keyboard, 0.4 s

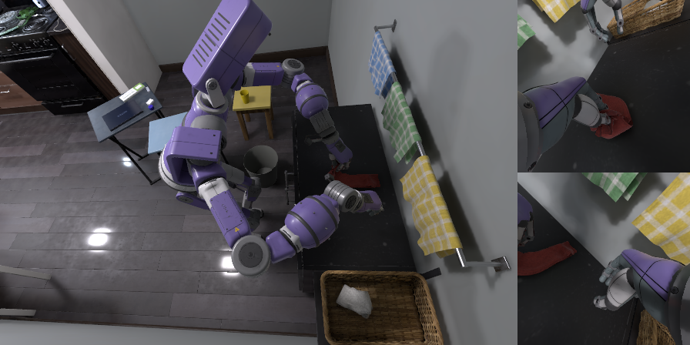R 233 827 333, 1 100 0, 98 -1 22, 32, tips 15 23 125, 21 70 125, 4 71 126, -12 71 121. L 194 887 542, 0 100 0, -71 0 70, 0, tips 15 -39 125, 22 -53 126, 5 -51 126, -12 -47 121. Base. Camera 1750, -13 84 52, 99 15 0

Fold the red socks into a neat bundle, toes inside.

L> d5 s5 q2
